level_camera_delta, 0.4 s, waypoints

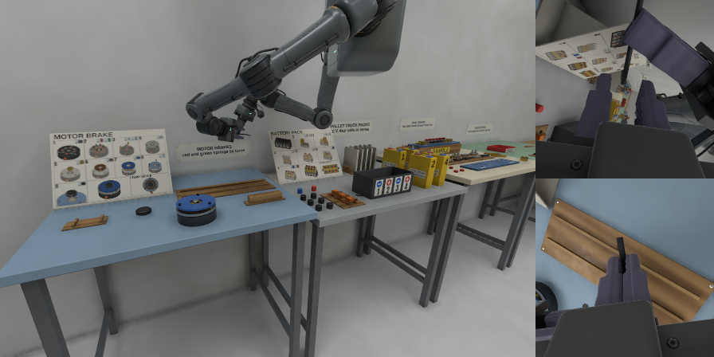R -148 150 1176, -48 88 0, 47 26 84, 5. L -122 149 1122, 48 26 84, 13 -97 22, 26. Base. Camera 1238, 0 31 95, 100 0 0

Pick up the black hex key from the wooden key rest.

R500500500500500500495 L515509528500500499500 B500500501
